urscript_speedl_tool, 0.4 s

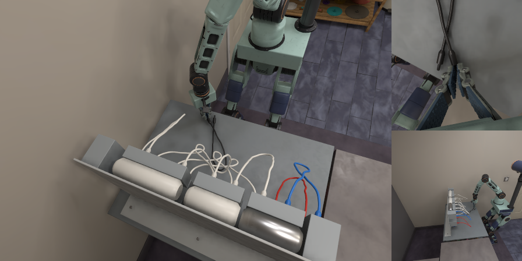R -78 920 574, 0 100 0, -91 0 -41, 5. Base. Camera 948, -12 87 47, 99 14 0

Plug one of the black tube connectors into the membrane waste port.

speedl(in_tool([-0.039, 0.073, -0.015, 0.00, 0.00, -0.48]), a=5)
rq_move(251)
set_base([0.000, 0.000, 0.000])
